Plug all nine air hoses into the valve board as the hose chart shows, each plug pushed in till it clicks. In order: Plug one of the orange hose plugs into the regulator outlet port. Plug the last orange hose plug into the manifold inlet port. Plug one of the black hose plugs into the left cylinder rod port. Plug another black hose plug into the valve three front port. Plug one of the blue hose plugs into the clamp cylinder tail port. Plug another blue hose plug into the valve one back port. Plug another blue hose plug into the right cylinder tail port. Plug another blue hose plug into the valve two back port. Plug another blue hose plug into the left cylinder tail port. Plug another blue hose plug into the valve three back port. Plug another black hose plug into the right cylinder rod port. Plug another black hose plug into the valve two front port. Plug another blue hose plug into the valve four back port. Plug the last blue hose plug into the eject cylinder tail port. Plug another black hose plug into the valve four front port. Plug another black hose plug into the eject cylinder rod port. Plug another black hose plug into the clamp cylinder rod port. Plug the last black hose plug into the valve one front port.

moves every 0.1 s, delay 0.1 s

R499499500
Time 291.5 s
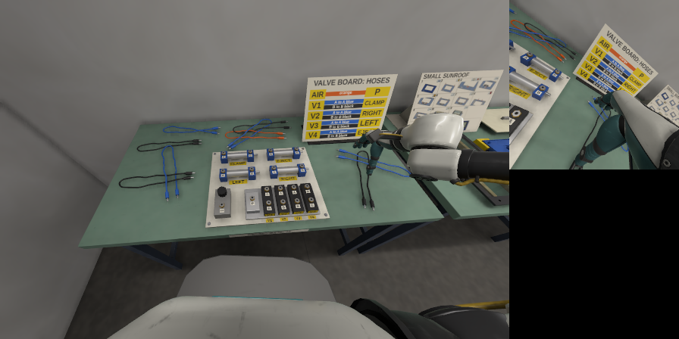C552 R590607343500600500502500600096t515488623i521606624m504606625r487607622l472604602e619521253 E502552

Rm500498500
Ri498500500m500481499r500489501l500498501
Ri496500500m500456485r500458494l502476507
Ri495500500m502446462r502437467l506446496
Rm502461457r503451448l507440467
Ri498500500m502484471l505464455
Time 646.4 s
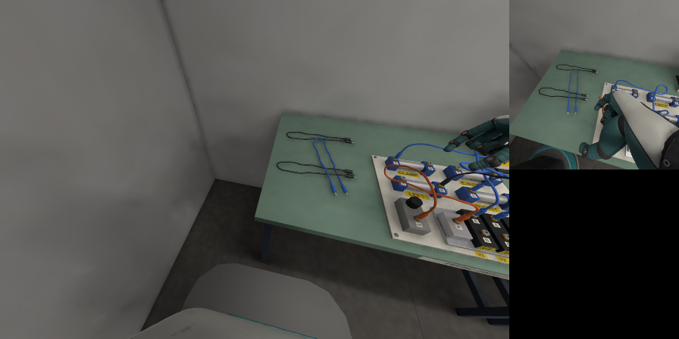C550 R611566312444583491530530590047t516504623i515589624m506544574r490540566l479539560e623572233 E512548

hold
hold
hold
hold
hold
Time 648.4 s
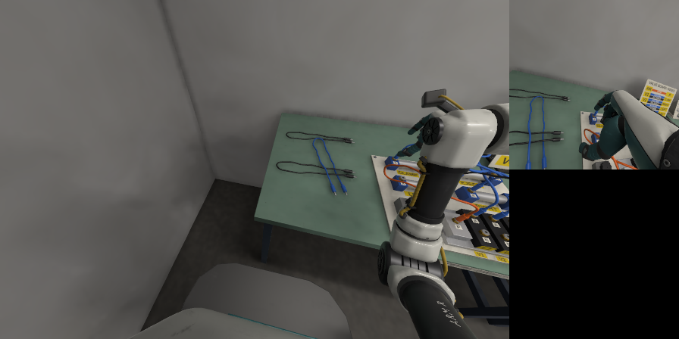C550 R600579336493595532561479576047t516504623i515589624m506544574r490540566l479539560e578609267 E512548

R484546505483522501500
R483546504481524498500
R482545502480524495500
R481544501480523492500
R481544499482521491500
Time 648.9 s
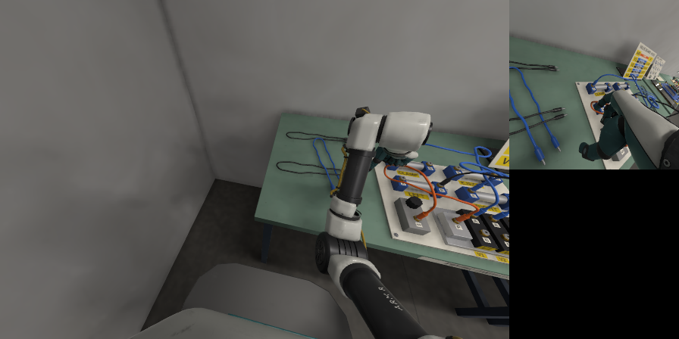C550 R593604337501600504588497548047t516504623i515589624m506544574r490540566l479539560e547612274 E512548

R482544497485520491500
R486539495490519496500
R490534494495517501500
R494524494499513503500
R496516495501509504500
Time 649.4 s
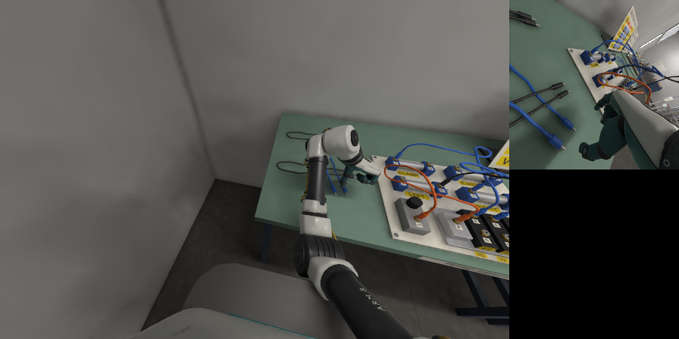C550 R586626335507597479599496515047t516504623i515589624m506544574r490540566l479539560e536613273 E512548

R497506497501505503500
hold
hold
hold
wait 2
R500498499
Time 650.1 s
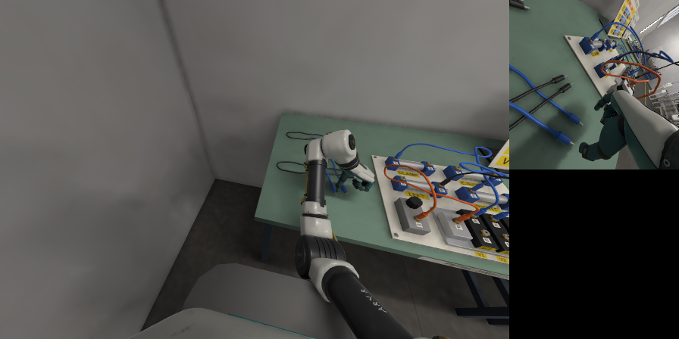C550 R584630334501598479600500506047t516504623i515589624m506544574r490540566l479539560e537613273 E512548

R500498498
hold
hold
hold
R505500509
R511502519500499500500
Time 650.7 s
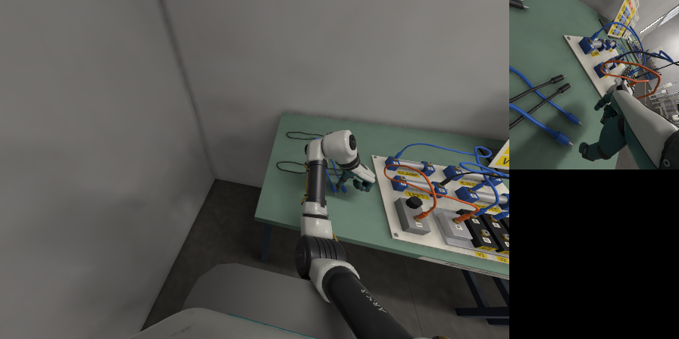C550 R585630334501598479600500506047t516504623i515589624m506544574r490540566l479539560e537614272 E512548

R514503523501498500500
R513505521
R507508513
R501512503
R498511499
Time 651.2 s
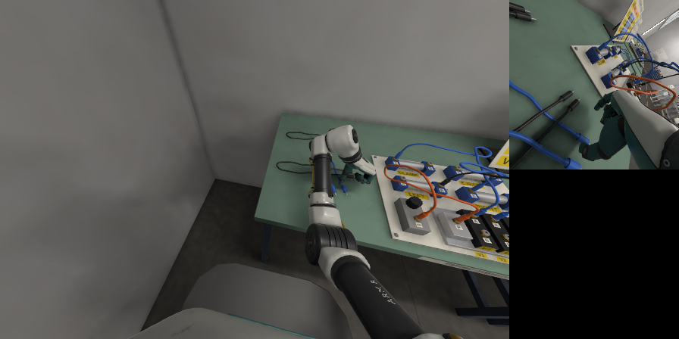C550 R591634343501598479600500507047t516504623i515589624m506544574r490540566l479539560e543609278 E512548

R499508499
R501503500
R503500500
R504498500
R506498499
